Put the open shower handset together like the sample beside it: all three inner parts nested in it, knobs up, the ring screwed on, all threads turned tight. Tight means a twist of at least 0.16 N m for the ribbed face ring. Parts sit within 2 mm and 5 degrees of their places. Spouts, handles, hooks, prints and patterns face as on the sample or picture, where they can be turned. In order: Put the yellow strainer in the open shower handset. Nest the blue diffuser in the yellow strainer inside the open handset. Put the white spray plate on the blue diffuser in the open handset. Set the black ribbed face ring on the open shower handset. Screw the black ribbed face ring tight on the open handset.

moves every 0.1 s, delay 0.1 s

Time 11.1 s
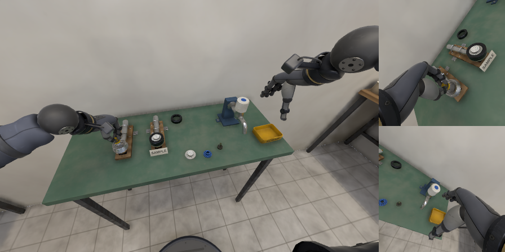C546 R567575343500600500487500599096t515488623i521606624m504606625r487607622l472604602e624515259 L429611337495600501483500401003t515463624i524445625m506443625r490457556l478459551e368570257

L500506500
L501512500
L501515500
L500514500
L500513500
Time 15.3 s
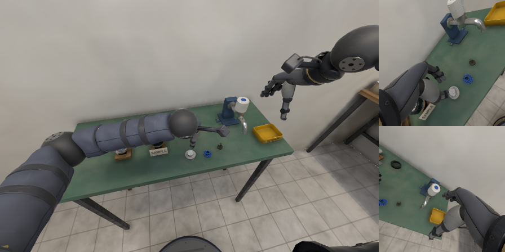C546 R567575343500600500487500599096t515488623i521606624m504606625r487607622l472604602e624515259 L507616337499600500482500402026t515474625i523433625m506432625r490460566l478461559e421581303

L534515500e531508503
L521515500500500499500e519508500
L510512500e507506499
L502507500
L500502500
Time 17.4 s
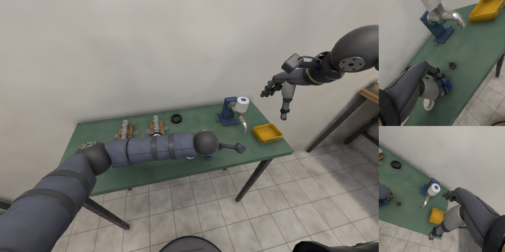C546 R567575343500600500487500599096t515488623i521606624m504606625r487607622l472604602e624515259 L520634336500600500482500402012t515466625i524439625m507440626r490460565l479461559e434591302

L499488500t501488496i499506498r500500497
L492478500l501500497e492487504
L483471500t500489497r500500497l500500498
L470471500
L459475501r500499497l500500498
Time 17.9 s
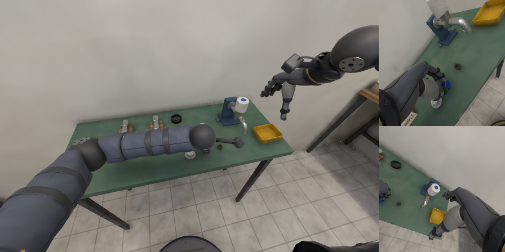C546 R567575343500600500487500599096t515488623i521606624m504606625r487607622l472604602e624515259 L516625336500600500482500402010t515465624i524439625m506440625r490460560l479461555e431587303

L453480501
L451485501500500500500r500499498l500499498e454489488
L450489500
L450490500
L450492501r499499499l500499499
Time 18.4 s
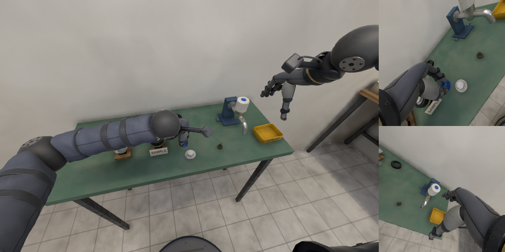C546 R567575343500600500487500599096t515488623i521606624m504606625r487607622l472604602e624515259 L491615337500600500482500402010t515465624i524439625m506440625r490459557l479460552e408581298

L449494501
L449495501e458490469
L449496501r500498499l500499499e461488467
L449496501
L449496500
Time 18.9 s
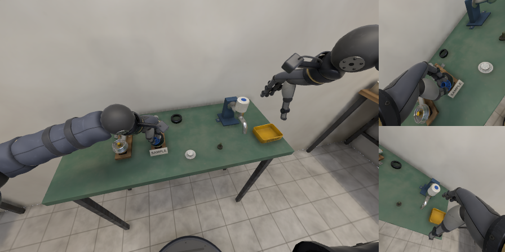C546 R567575343500600500487500599096t515488623i521606624m504606625r487607622l472604602e624515259 L463612337500600500482500402010t515465624i524439625m506440625r490458556l478458551e385577282

L449497500
L450498501
L455499501
L462501501
L473504501
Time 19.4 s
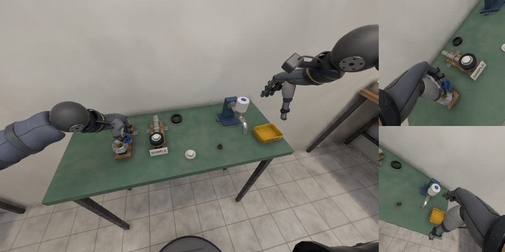C546 R567575343500600500487500599096t515488623i521606624m504606625r487607622l472604602e624515259 L437610337500600500482500402010t515465624i524439625m506440625r490457556l478458551e370572262

L484505500
L493503500
hold
hold
hold
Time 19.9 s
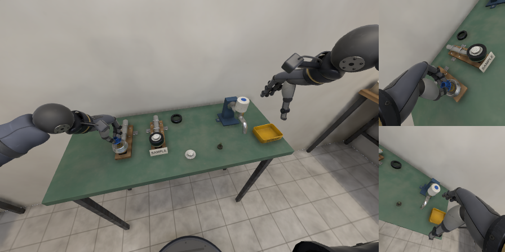C546 R567575343500600500487500599096t515488623i521606624m504606625r487607622l472604602e624515259 L428612337500600500482500402010t515465624i524439625m506440625r490457556l478458551e367571255

L501506499
L502512499e500499500
L502513499e500502499
L500511500e500502499
L500511500e500503499
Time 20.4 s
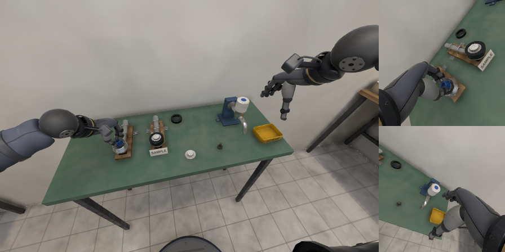C546 R567575343500600500487500599096t515488623i521606624m504606625r487607622l472604602e624515259 L429617337500600499482499402010t515465624i524439625m506440625r490456556l478458551e367572255

L500508500
L500505500
hold
hold
Li498507498m501505499
Lt501491498i499505499m501504499
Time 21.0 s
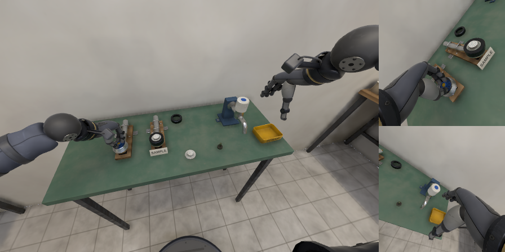C546 R567575343500600500487500599096t515488623i521606624m504606625r487607622l472604602e624515259 L429619337500600500482500402010t515465624i524439625m506440625r490456556l478458551e367573255

Lt500497499i500502499m500501499
Lt500501500i500499500m499499500
Lt500502500i500498500m499498500
Lt500503500i500496500m499497500
Lt500504500i500496500m500496500
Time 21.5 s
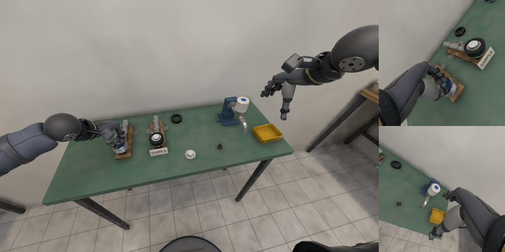C546 R567575343500600500487500599096t515488623i521606624m504606625r487607622l472604602e624515259 L429619337500600500482500402013t515466625i524438625m506439625r490456556l478458551e368573255

Lt500505500i500496500
Li500496500m500496500
L500500500t500509500i501494500m500495500r500501501l500501501
L500494500t501510501i501494501m500494501r500501502l501503503
L502487500t501513501i501490501m501491501r500501505l501503504
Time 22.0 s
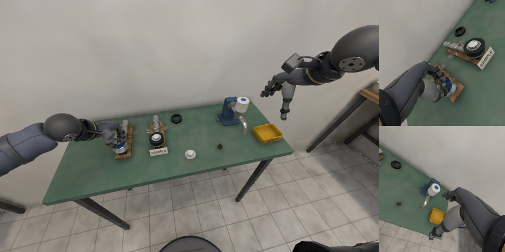C546 R567575343500600500487500599096t515488623i521606624m504606625r487607622l472604602e624515259 L429619337500600499482500402017t514468623i523435624m505436624r490457556l478458551e368573255

L508479500t501512501i500495501r500503505l501501505
L518473500t500504500i499499500m501498500r500502506l500500504
L534478499t500499500i499502500r500501505
L548488499m500501500l500500502
L554497499t500498500i500501500r500500502
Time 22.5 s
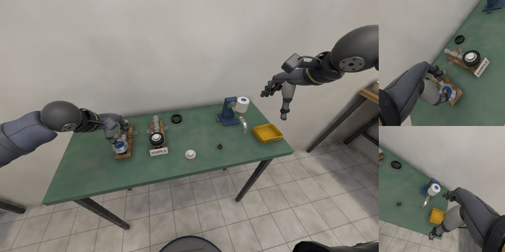C546 R567575343500600500487500599096t515488623i521606624m504606625r487607622l472604602e624515259 L437609337500600500482500402037t515480624i524428625m507428625r490460564l478461557e370571262

L555502499l501500502e530508542
L555505499r500500501e533507541
L554506499
L554508499
L554509498
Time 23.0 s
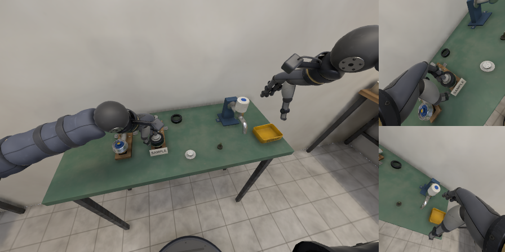C546 R567575343500600500487500599096t515488623i521606624m504606625r487607622l472604602e624515259 L466610336500600500482500402035t515478624i524429625m506428625r490460566l479461559e387576284

L553512498
L551514499e544509524
L546517499e540509518
L538519499e534511512
L523519499e521511505
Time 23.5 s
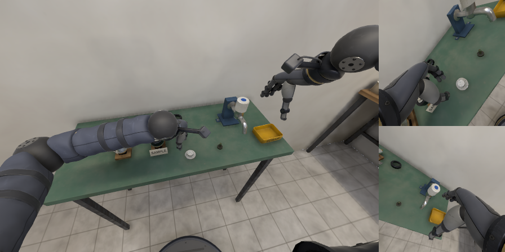C546 R567575343500600500487500599096t515488623i521606624m504606625r487607622l472604602e624515259 L494617336500600500483500402035t515478624i524429625m506428625r490460566l479461559e411582299

L510515499
L503508499
hold
hold
hold
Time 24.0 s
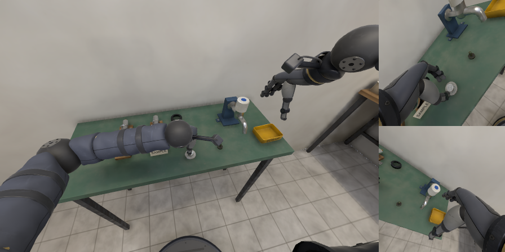C546 R567575343500600500487500599096t515488623i521606624m504606625r487607622l472604602e624515259 L501623336500600500482500402035t515478624i524429625m506428625r490460566l479461559e417585300

L499505500
L499512500
L499518500
L499521500t500496500i500504500m500504500
L499518500t500495500i500505500m500505500
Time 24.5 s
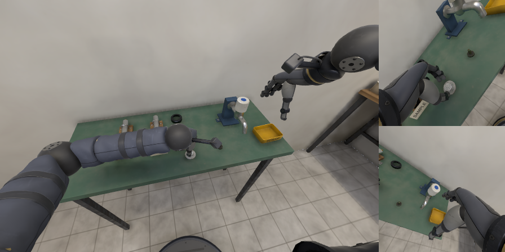C546 R567575343500600500487500599096t515488623i521606624m504606625r487607622l472604602e624515259 L501628336500600500482500402035t515478624i524429625m506428625r490460566l479461559e416588299

L500512500t500495500i500505500m500505500
L500507500t499495500i500505500m500505500
L500504500t499496500i500505500m500505500
Lt500496500i500505500m500505500
Lt500500499m500500499
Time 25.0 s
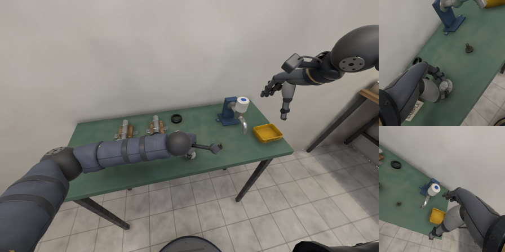C546 R567575343500600500487500599096t515488623i521606624m504606625r487607622l472604602e624515259 L501634336500600500482500402022t515473625i524435626m506436625r490460566l479461559e416591298

Lt500494498i500502499m500502499
Lt501490498i499502499m500503499r500500497l500500498
L499501499t501489498
L499495499i499504499m500504499r500500497l501500497
L499487500t501490498i499506499m500506498r500500497
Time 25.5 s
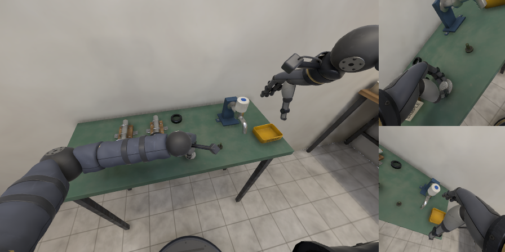C546 R567575343500600500487500599096t515488623i521606624m504606625r487607622l472604602e624515259 L501634336500600500482500402019t515471624i524437625m506436625r490460564l479461558e416591298

L494473500500498500500t501489497i499507498r500500497l501499498e496485505
L486464500500496500500r500500497l500500498e491479505
L473463501500494500500
L461467501500492500500i499505498r500500497l500500498
L452474501500491500500
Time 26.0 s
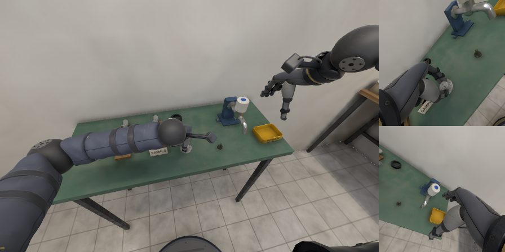C546 R567575343500600500487500599096t515488623i521606624m504606625r487607622l472604602e624515259 L494620336500600500488500401019t515471624i524437625m507437625r490460560l479460555e411584299

L448482502500490500500
L447488502500490500500m499506497r500499498l500499498e462490478
L446493501499490501500e463490475
L445495501499490501500e465492472
L445497501500489500500m500505498r499499499l500499499e466493469
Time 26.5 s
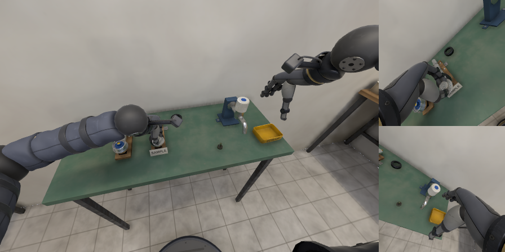C546 R567575343500600500487500599096t515488623i521606624m504606625r487607622l472604602e624515259 L467610336500600500506500400018t515471624i523437625m506437625r490459557l478459552e392578288

L446498502500489500500e468492468
L447499502500490500500
L450501501500491501500t500491498m500504499r500498499
L457503501500492501500t500493498i500504499m500503499r500498500
L470505501500495500500r500499500
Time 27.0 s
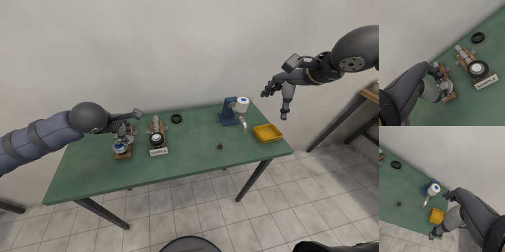C546 R567575343500600500487500599096t515488623i521606624m504606625r487607622l472604602e624515259 L437610337500600500525500403019t515471624i523437625m506437625r490458556l478458551e375574270

L482507501500497500500
L492504501
L498501500
hold
hold
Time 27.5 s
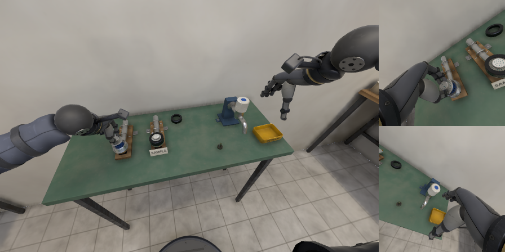C546 R567575343500600500487500599096t515488623i521606624m504606625r487607622l472604602e624515259 L428612337500600500531500405019t515471624i524437625m506437625r490457556l478458551e372574264

L501505500
L502510500
L501511500
L501510500
L500509500
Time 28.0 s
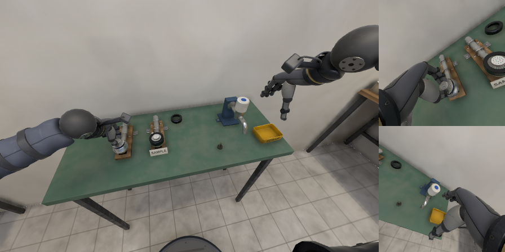C546 R567575343500600500487500599096t515488623i521606624m504606625r487607622l472604602e624515259 L429615337500600500531500405019t515471624i524437625m506437625r490457556l478458551e372575264

L500508500
hold
hold
Lt501494499i499503500
Lt500498500i500501500m500501500
Lt500501500i500499500m500499500
